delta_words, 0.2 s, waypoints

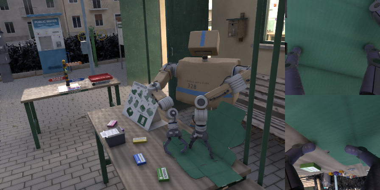R 142 750 1072, 4 87 -48, 99 -11 -10, 54, tips 0 -40 133, 0 30 130. L 280 745 1073, 0 100 0, -64 0 77, 126, tips 0 75 146, 0 -75 146. Base. Camera 800, -3 33 94, 100 8 0

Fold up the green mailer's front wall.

R right 19 up 35 away 9 tipnear 1 ccw 1 tipright 4 close 13t500517494i500500500 L down 11 tipaway 0 close 7t500496502i500508503 B500499500
